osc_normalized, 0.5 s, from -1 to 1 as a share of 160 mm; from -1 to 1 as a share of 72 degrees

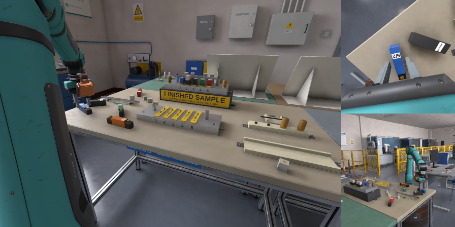R 540 500 838, -1 0 -100, 94 -34 0, 41. Base. Camera 24 -192 1107, 85 35 -39, 38 -92 1

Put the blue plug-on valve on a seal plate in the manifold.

[-0.003, 0.000, -0.056, 0.000, 0.000, 0.000, 0.26, 0.000, 0.000, 0.000]
